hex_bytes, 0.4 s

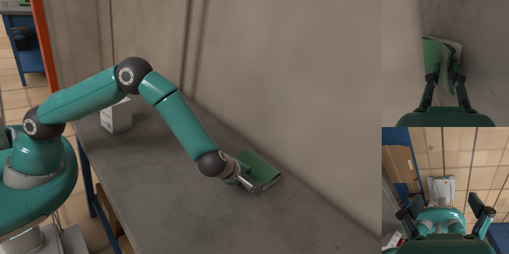R -332 339 42, 0 100 0, -82 0 -58, 96. L 241 533 567, 62 62 48, -49 79 -38, 24. Camera 1453, 6 54 84, 99 -11 0

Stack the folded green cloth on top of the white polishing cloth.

8008008008008008000007F885C5BD7AC7FF8098FC
